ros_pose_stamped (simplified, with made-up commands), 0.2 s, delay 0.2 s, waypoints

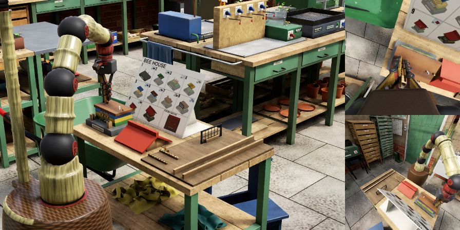R 520 418 130, 0 0 -100, 44 -90 0, 2. Base. Camera -760 -1545 952, 60 71 -37, 76 -65 -1
pose: {position: {x: 0.5200, y: 0.4179, z: 0.1304}, orientation: {x: 0.975, y: 0.224, z: 0.000, w: 0.000}}
gripper: {position: 0.0020}
base: {forward: 0.0000, left: 0.0000, turn_left: 0.000}

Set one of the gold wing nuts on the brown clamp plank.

pose: {position: {x: 0.5189, y: 0.4179, z: 0.1306}, orientation: {x: 0.976, y: 0.217, z: -0.002, w: 0.000}}
gripper: {position: 0.0137}
base: {forward: 0.0007, left: -0.0009, turn_left: 0.000}
